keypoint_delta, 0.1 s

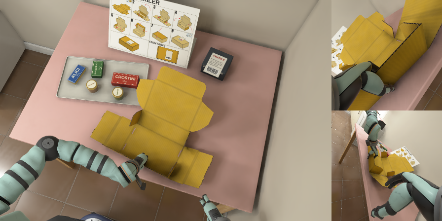R 146 1146 76, -4 99 10, -36 -11 93, 62, tips 13 1 105, 18 74 105, 3 77 105. L -102 1287 274, -1 100 -3, -45 -3 -89, 0, tips 12 -31 105, 18 -43 103, 3 -45 103. Base. Camera 2080, 0 93 38, 100 0 0

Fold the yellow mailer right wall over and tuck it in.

R467492529491501517501494509t500502500i500497500m500499500 L496504490503501511507498519t500502499i500496500m500498500 B500500500
